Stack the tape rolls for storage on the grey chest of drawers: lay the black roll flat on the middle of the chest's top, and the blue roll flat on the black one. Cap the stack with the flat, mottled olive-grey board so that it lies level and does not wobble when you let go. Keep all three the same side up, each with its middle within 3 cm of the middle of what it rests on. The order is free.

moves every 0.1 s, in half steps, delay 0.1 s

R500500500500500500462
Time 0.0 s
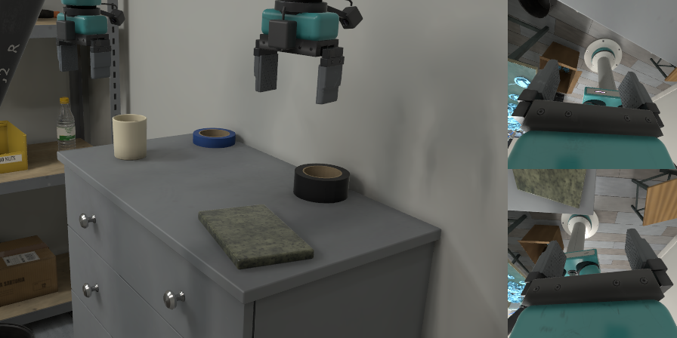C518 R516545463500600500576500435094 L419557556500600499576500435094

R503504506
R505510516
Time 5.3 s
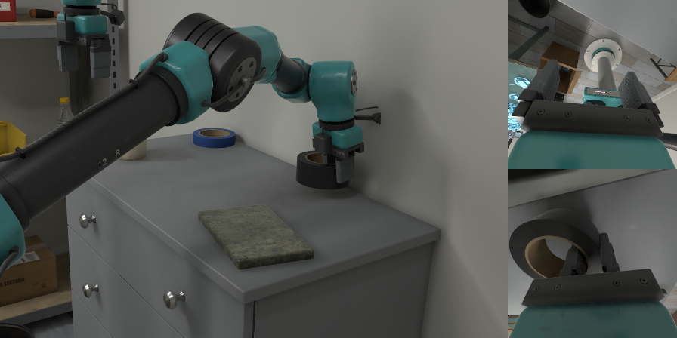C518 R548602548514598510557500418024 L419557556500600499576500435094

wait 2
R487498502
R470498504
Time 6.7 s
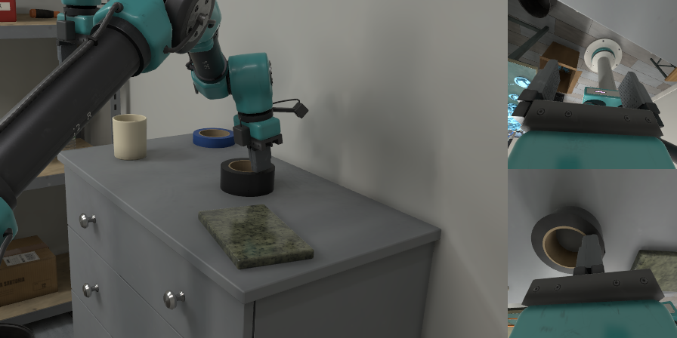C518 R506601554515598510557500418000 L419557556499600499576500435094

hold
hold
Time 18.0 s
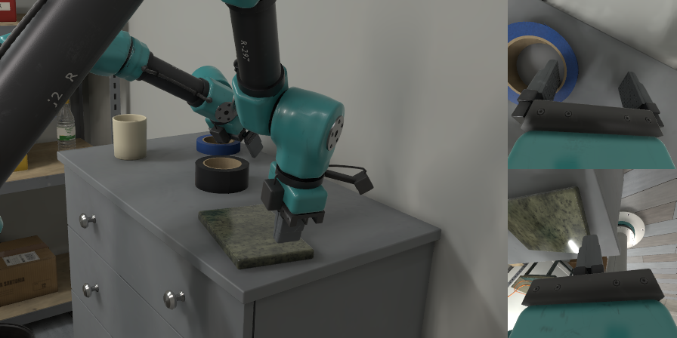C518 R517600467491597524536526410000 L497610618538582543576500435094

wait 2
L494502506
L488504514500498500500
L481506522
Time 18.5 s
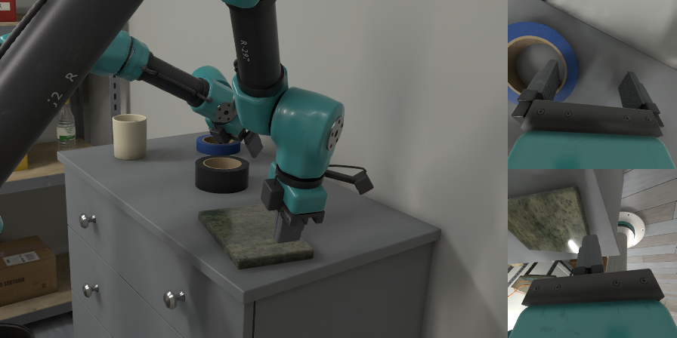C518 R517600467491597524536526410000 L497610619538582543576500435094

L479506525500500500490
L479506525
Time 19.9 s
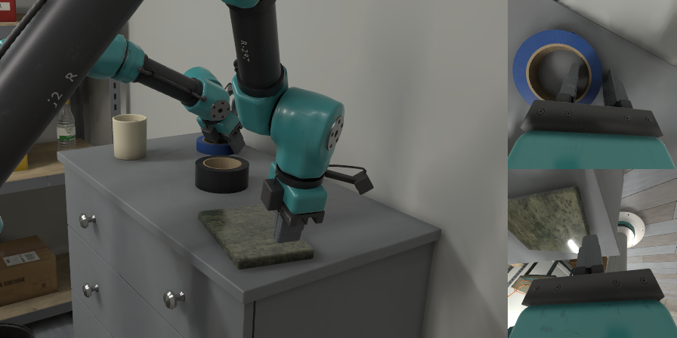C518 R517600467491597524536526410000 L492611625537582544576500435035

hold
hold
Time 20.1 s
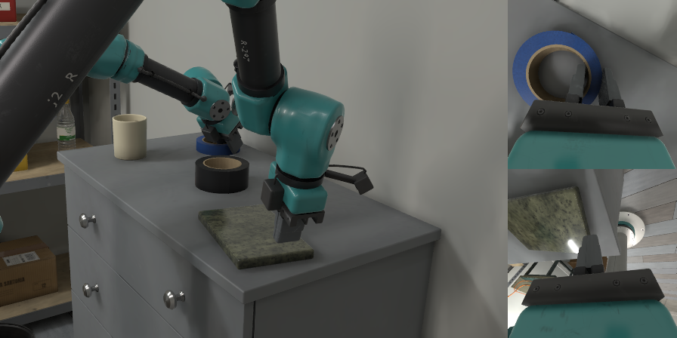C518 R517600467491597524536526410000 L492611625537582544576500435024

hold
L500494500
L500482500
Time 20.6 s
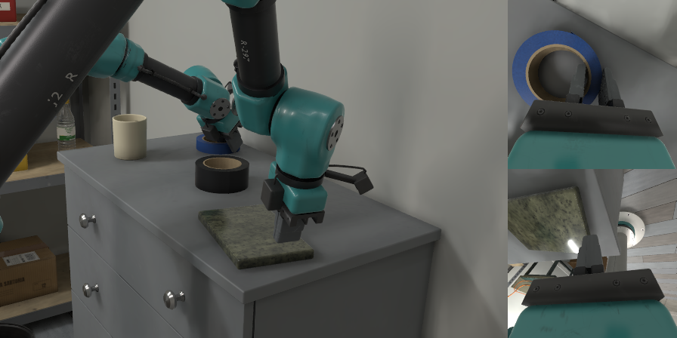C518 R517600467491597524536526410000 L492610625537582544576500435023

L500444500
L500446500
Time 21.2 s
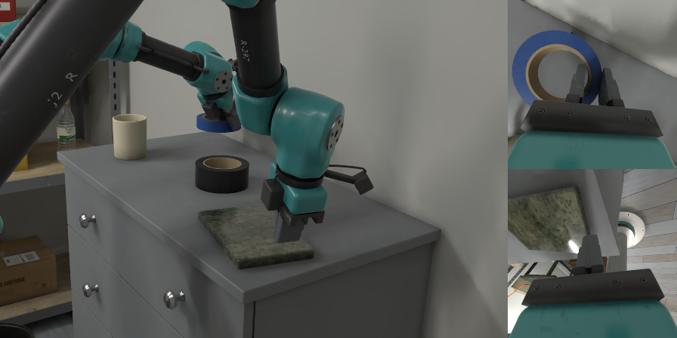C518 R517600467491597524536526410000 L492596625537582544576500435023

L500500500
hold
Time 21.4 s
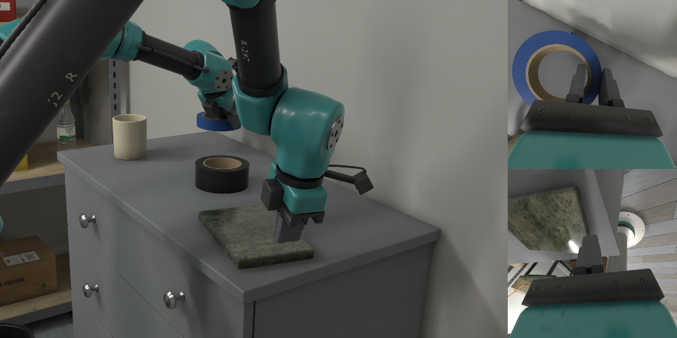C518 R517600467491597524536526410000 L492596625537582544576500435023

L501500498
L501500489
L503498474
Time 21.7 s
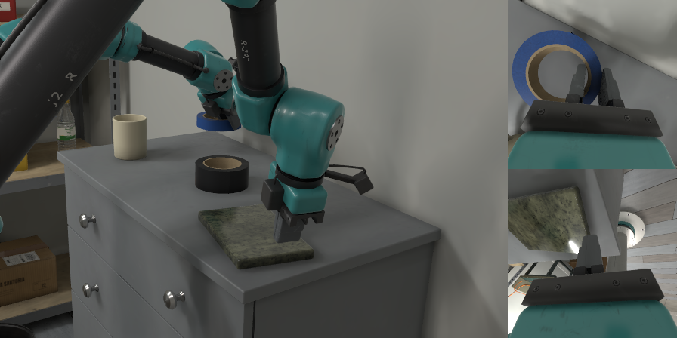C518 R517600467491597524536526410000 L492596625537582544576500435023

L504498450
L505498428
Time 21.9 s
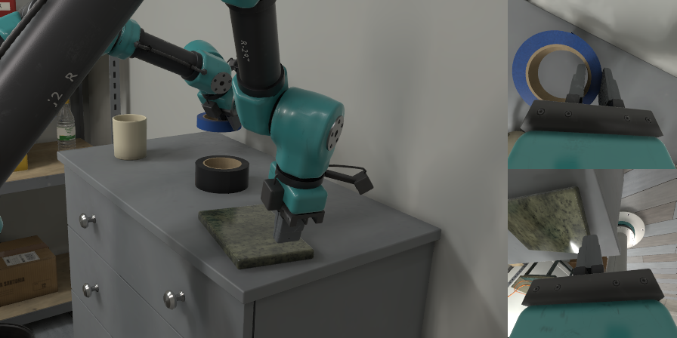C518 R517600467491597524536526410000 L492596621537582544577501436023

L507498413
L507498404498502499500
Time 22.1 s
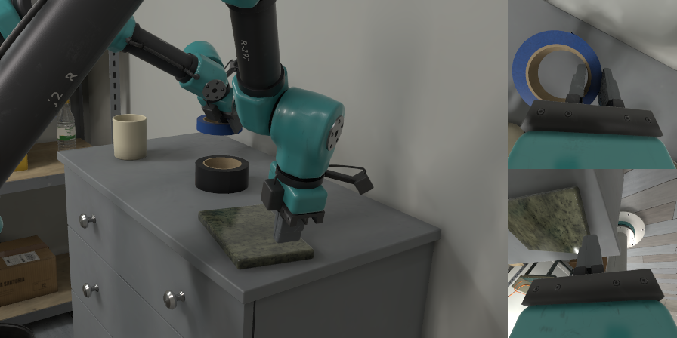C518 R517600467491597524536526410000 L493595612537582545577501436023

L508500402
L508498402
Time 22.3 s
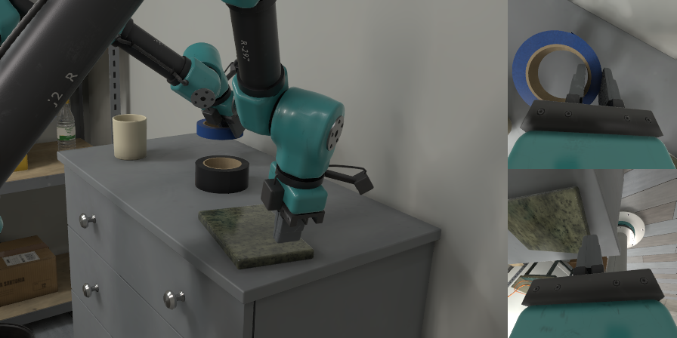C518 R517600467491597524536526410000 L494595602537582544576500435023

L508500402
L507500404
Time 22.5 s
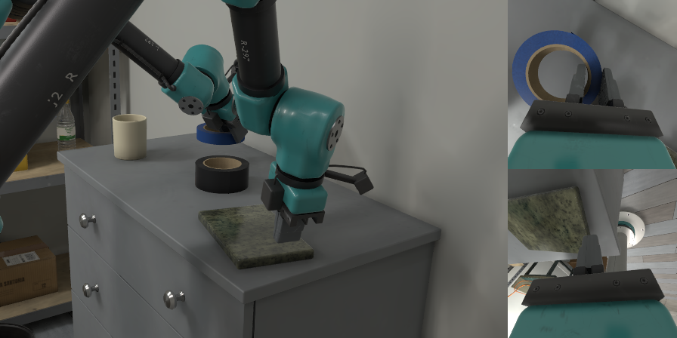C518 R517600467491597524536526410000 L494595591537582544576500435023

L506500405497500501500
L507498404
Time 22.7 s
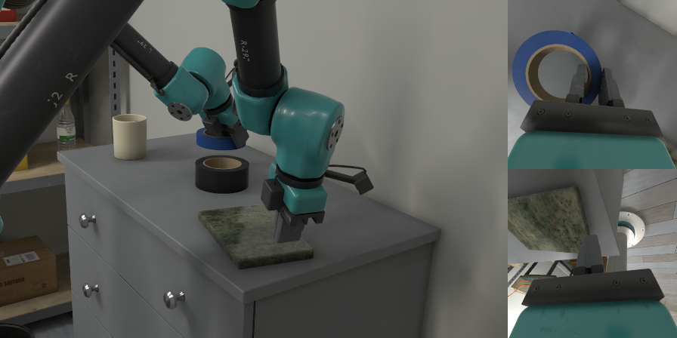C518 R517600467491597524536526410000 L495595580537582544576500435023

L507502413
L506506421
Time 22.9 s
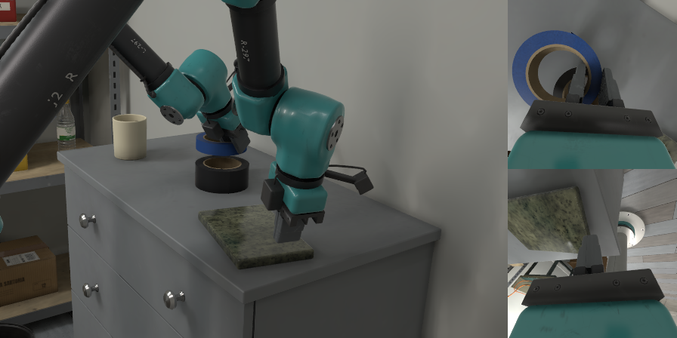C518 R517600467491597524536526410000 L496595570537582544576500435023

L505514444
L505518466
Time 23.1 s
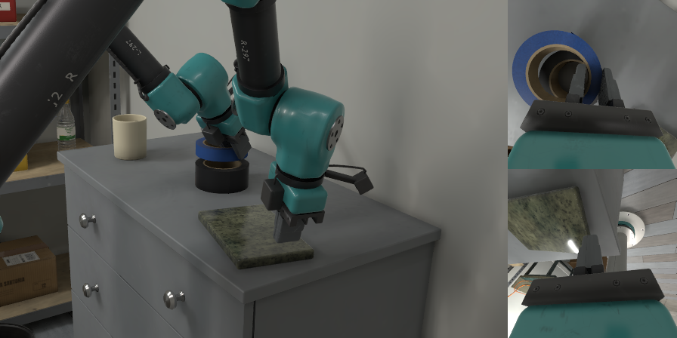C518 R517600467491597524536526410000 L496596562537582543576500435023

L500520487
L500516496
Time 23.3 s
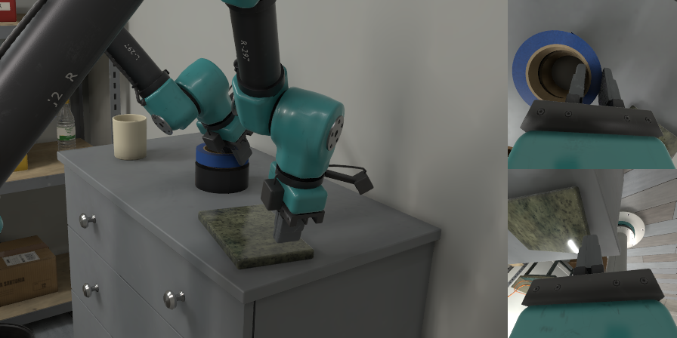C518 R517600467491597524536526410000 L497598559537582543576500435023

L500510500
L500504500500500500527
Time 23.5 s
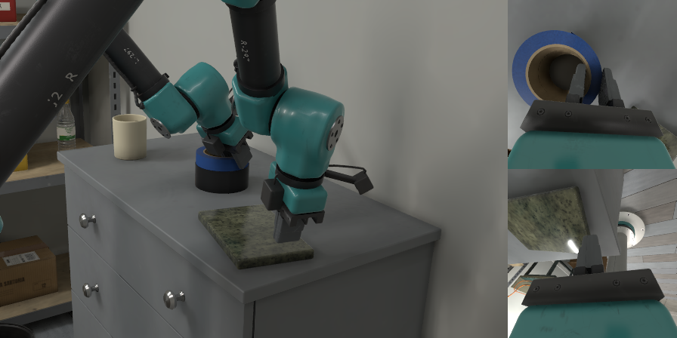C518 R517600467491597524536526410000 L497599559537582544576500435023

hold
hold
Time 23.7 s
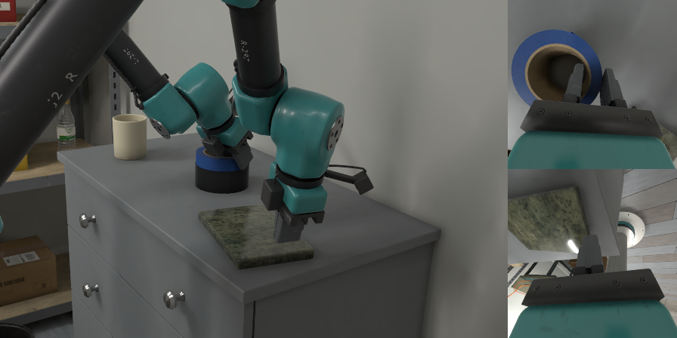C518 R517600467491597524536526410000 L497600559537582544576500435033

L499500502
hold
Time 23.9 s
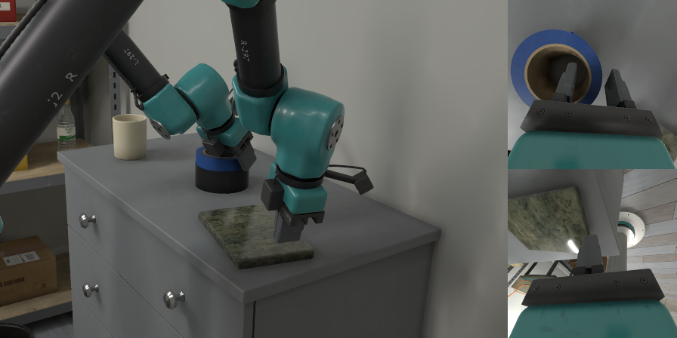C518 R517600467491597524536526410000 L497600559537582544576500435050

hold
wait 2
L500488500
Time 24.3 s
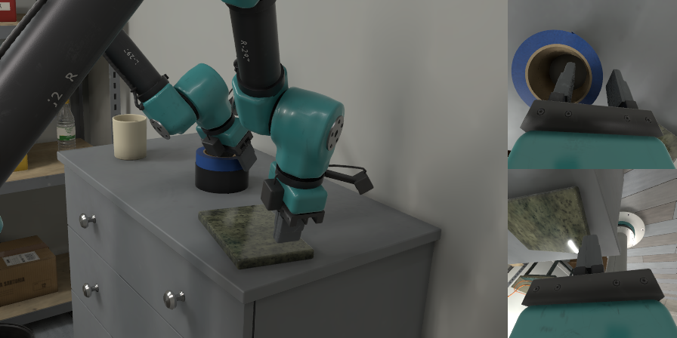C518 R517600467491597524536526410000 L497600559537582544576500435050

L500474500
L500450500496504503500
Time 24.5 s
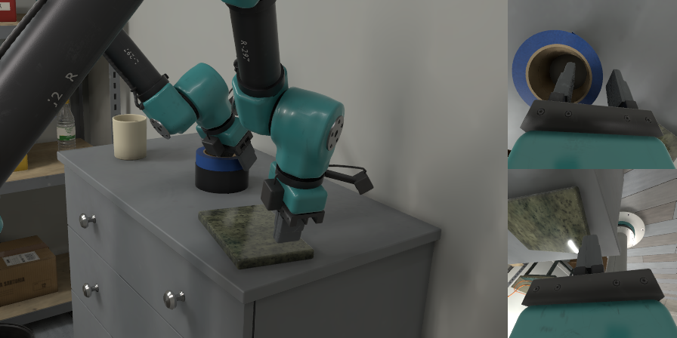C518 R517600467491597524536526410000 L497599559537582544576500435050

L501432498493508505500
L500428496490510506500
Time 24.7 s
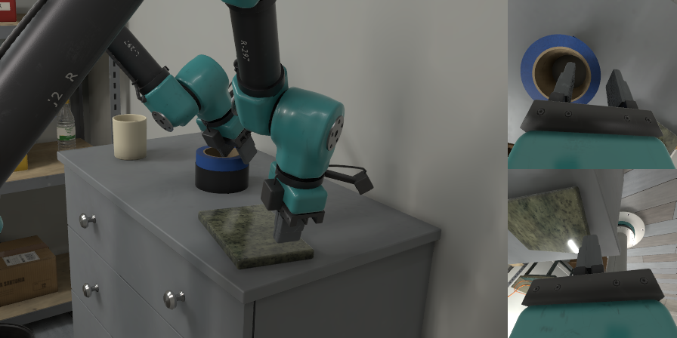C518 R517600467491597524536526410000 L497594559537583542575500434050

L499440493488512509500
L499440490486514508500
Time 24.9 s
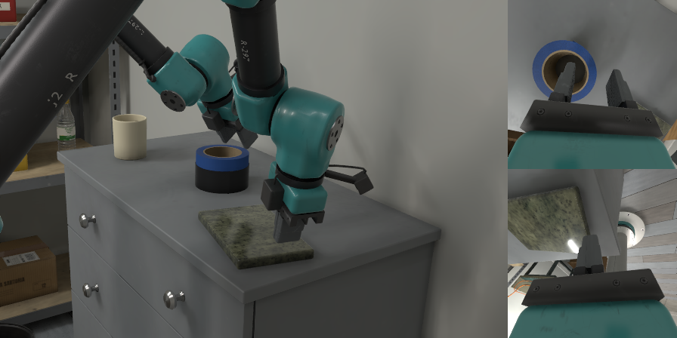C518 R517600467491597524536526410000 L497586559537585538573499432050

L497436480483516511500
L494424465481518515500
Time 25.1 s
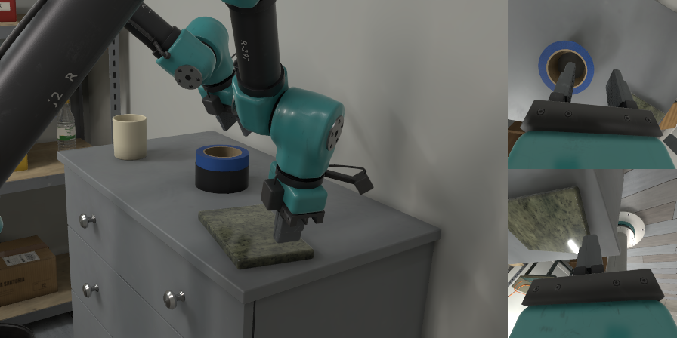C518 R517600467491597524536526410000 L497580558536588531569497428050

L492444439478522515460
L490490417475524516460
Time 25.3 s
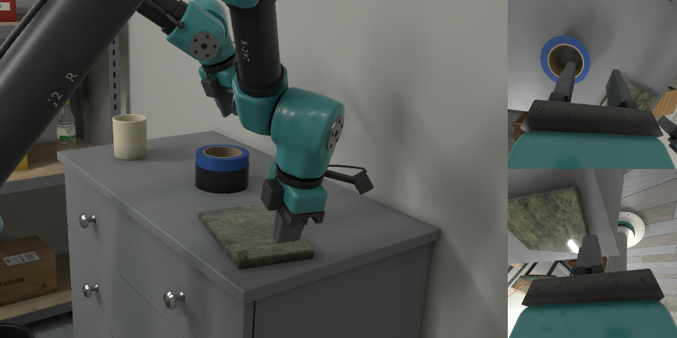C518 R517600467491597524536526410000 L496572554534591523564495424050

L489534412475524516460
L487564420475522516461
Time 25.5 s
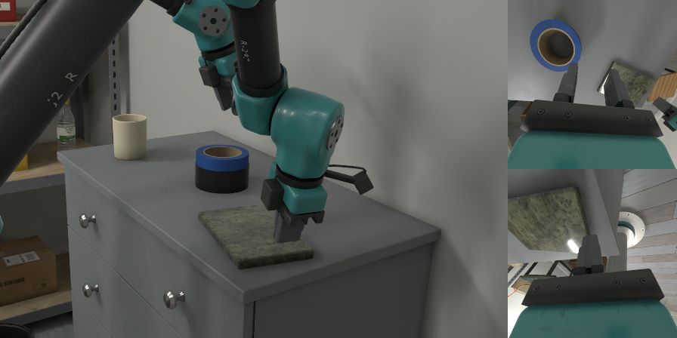C518 R517600467491597524536526410000 L495570546530595511558491419039

L486584433475524516500
L490594447475524516500
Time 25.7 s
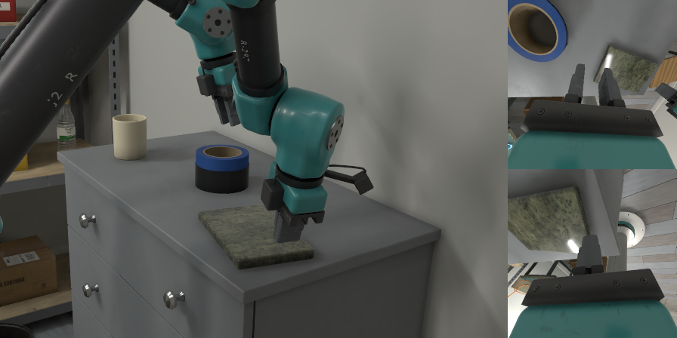C518 R517600467491597524536526410000 L494576537525597500551487415021

L491592461478522515500
L494580474482518513500
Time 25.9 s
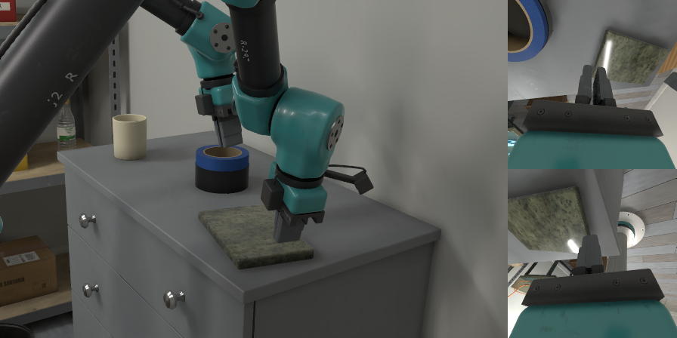C518 R517600467491597524536526410000 L493586531519598489544482412003

L495562484485514510500
L497544489490508506500
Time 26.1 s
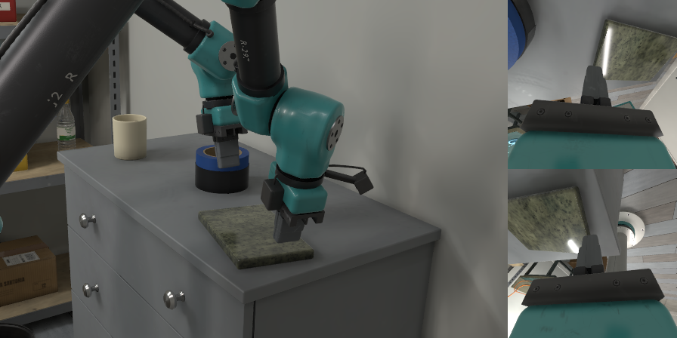C518 R517600467491597524536526410000 L492595528514597481539477411000

L498524495494504503500
hold
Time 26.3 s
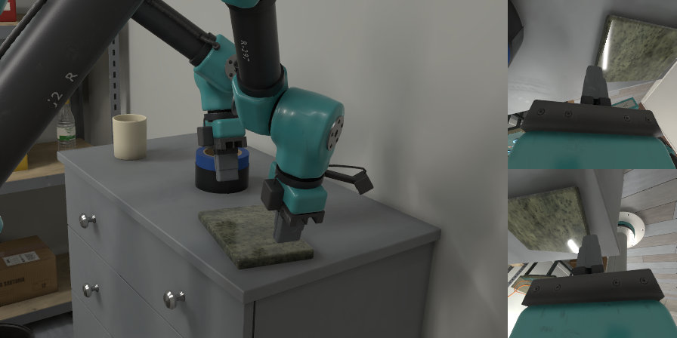C518 R517600467491597524536526410000 L492600526510597477536475410000

hold
hold
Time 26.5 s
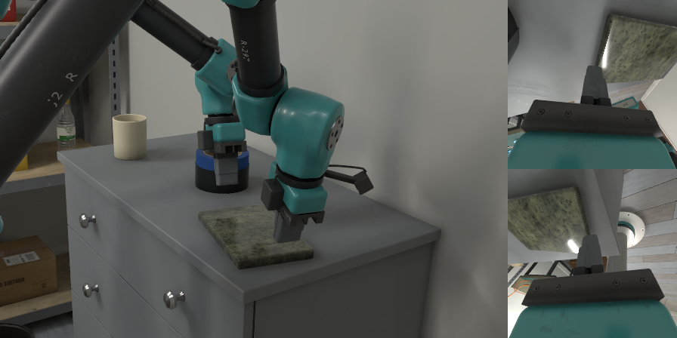C518 R517600467491597524536526410000 L492601526509596475536474410000

R500512500 L499512497
R499528502 L499526497
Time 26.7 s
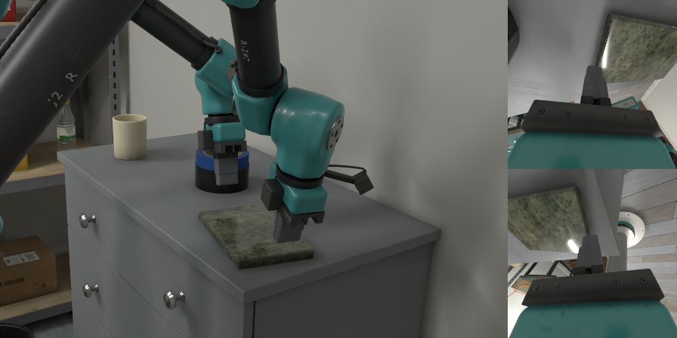C518 R517600467491597524536526410000 L492601526510596475536474410000

R500546504 L499544497
R498554504 L500554496503500499500
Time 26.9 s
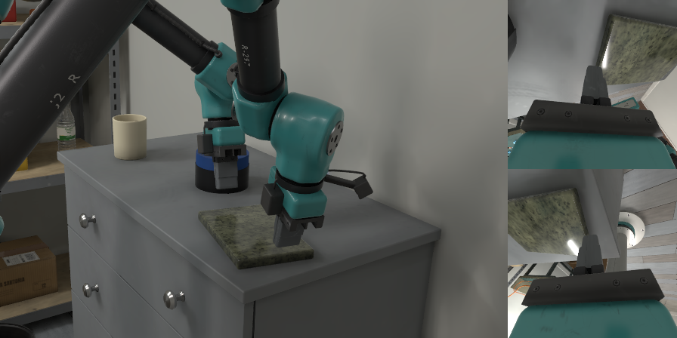C518 R517603467491597524536526410000 L492604526510596475536474410000

R497544505 L502544492
R497528510502500501500 L504526489
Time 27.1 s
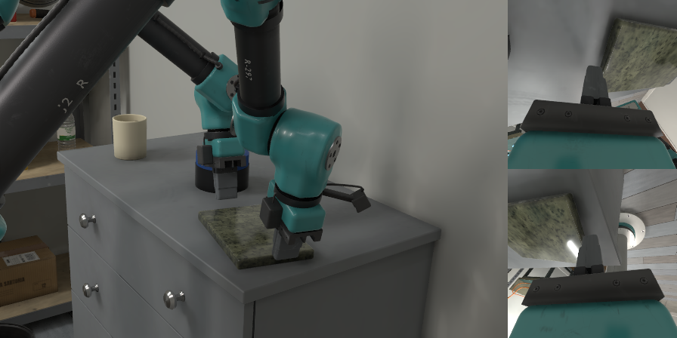C518 R516609467491597524536525410000 L492609525510597476536474410000

R494514515 L506512485
R493506517 L508506481
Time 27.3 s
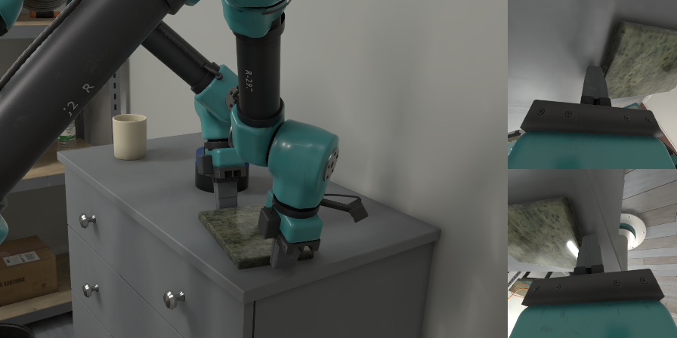C518 R516612468490597524536526410000 L492613524510597477535475410000

R492500519 L508502481
R494498519 L506500481
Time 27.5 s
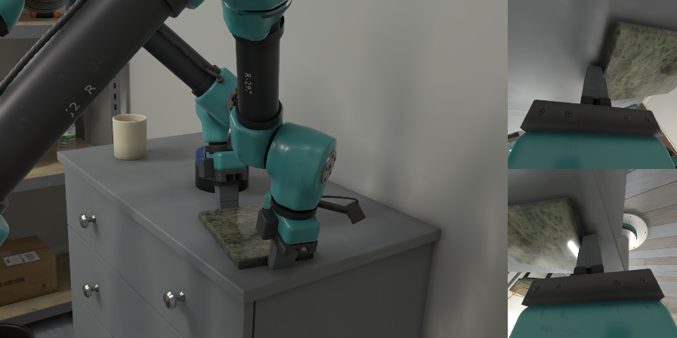C518 R515613470490597524536526410000 L493613523510597477536475410000

R492494519 L506494481
R493484517 L508486481
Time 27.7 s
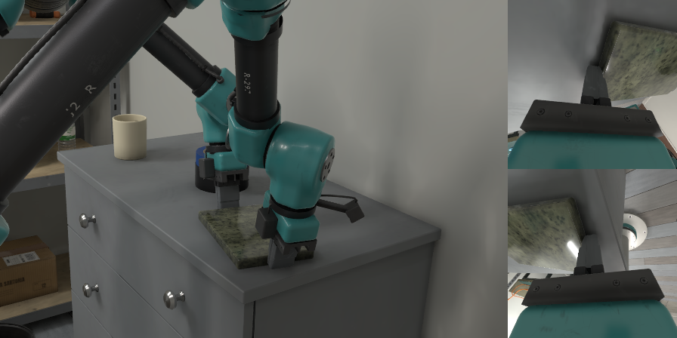C518 R515613471490597523535525410000 L493613522509597478536476410000

R494468515 L508470481
R496454516 L508456481
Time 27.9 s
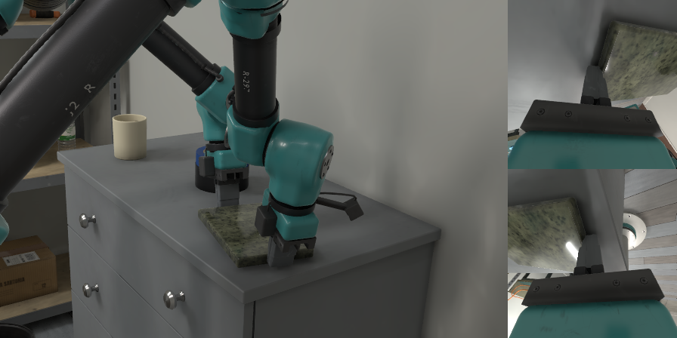C518 R515612471491597522536524410000 L493612522509597478536476410000

R496442516 L507442483
R494434515 L505436482
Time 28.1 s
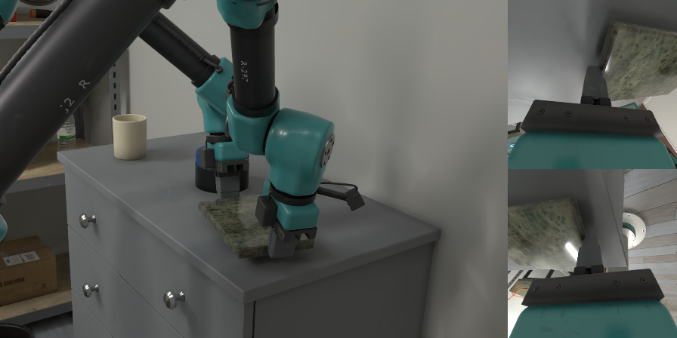C518 R515607471491597522536524410000 L493607522509597479536477410000

R494436515 L507440483
R494446515 L508450481
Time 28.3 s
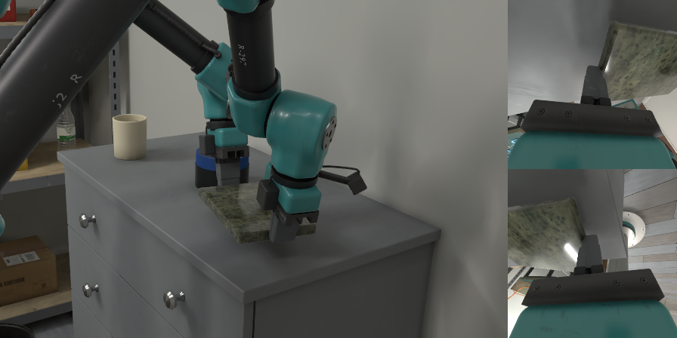C518 R515600471491597522536524410000 L493600522509597479536477410000

R494462515 L508464481
R494476515 L508478481
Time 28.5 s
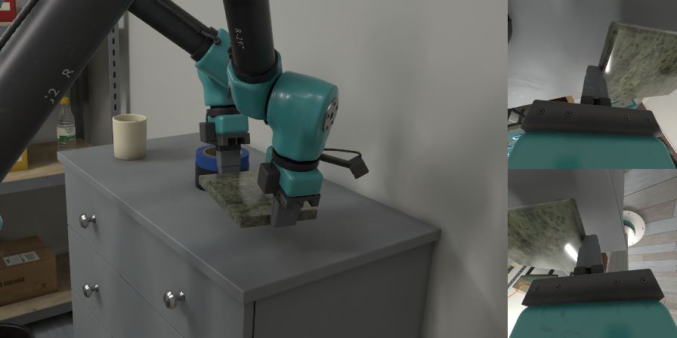C518 R515595471491597522536524410000 L493595522509597479536477410000

L507492483
R494494515
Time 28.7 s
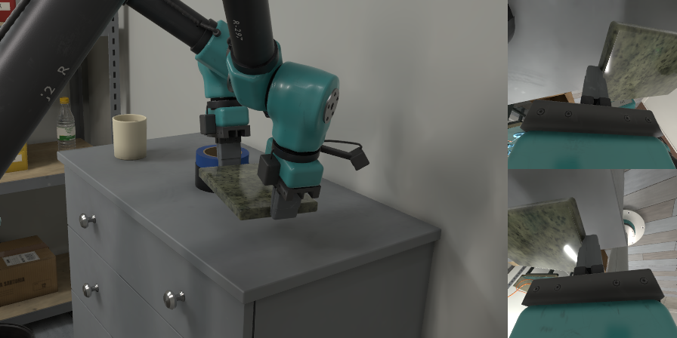C518 R515592471491597522536524410000 L493592522509597479536477410000

hold
hold
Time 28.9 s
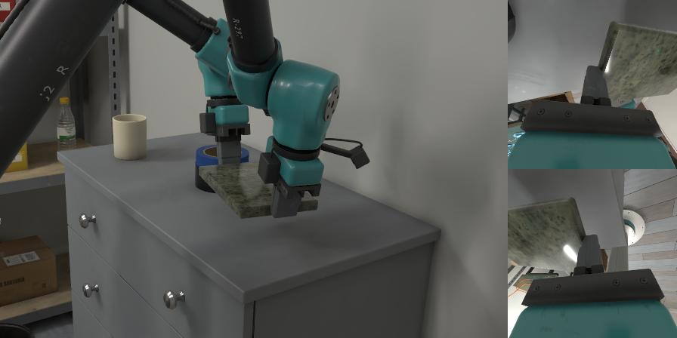C518 R515592471491597522536524410000 L493592522509597479536477410000

R491498525 L505500491
R490498535 L502500501
